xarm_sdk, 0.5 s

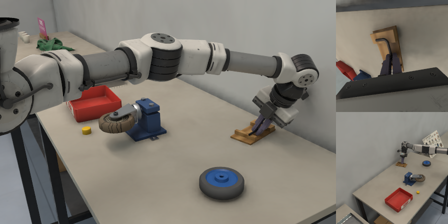R 908 -12 24, -4 49 -87, 6 -87 -49, 5. Base. Camera 139 -566 473, 57 72 -39, 77 -63 -4
arm.set_servo_cartesian([908.1, -12.1, 23.7, -150.4, 0.3, 4.3])
arm.set_gripper_position(42)
base.move(0.0, 0.0, 0.0)

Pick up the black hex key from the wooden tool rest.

arm.set_servo_cartesian([888.2, 5.3, 78.1, -148.6, 8.4, -10.7])
arm.set_gripper_position(0)
base.move(0.1, 0.0, 0.0)
